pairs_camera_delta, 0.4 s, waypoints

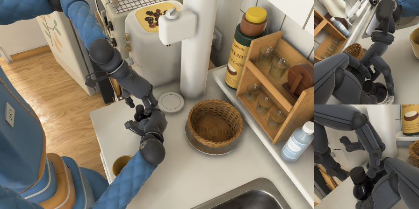R -51 47 907, -53 -3 85, 70 -59 41, 40, tips 17 17 123, 26 73 125, 6 74 124, -14 43 56. L -57 8 860, 4 60 80, -92 -29 27, 37, tips 17 -20 123, 26 -74 124, 6 -74 124, -13 -41 66. Camera 1673, -5 -61 -79

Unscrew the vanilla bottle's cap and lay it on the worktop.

R: position x=+0 y=+0 z=+1 rotation rx=+0.0 ry=+0.1 rz=-0.1 grip=-15 thumb thumb_x=+2 thumb_y=+32 thumb_z=-9 index index_x=-1 index_y=-15 index_z=-3 middle middle_x=+0 middle_y=-15 middle_z=-5 ring ring_x=+0 ring_y=+0 ring_z=+0 | L: position x=+2 y=-1 z=+0 rotation rx=+0.1 ry=+11.0 rz=+14.0 grip=-9 thumb thumb_x=+0 thumb_y=-5 thumb_z=+0 index index_x=+0 index_y=+4 index_z=+0 middle middle_x=+0 middle_y=+4 middle_z=+0 ring ring_x=+0 ring_y=+0 ring_z=+0
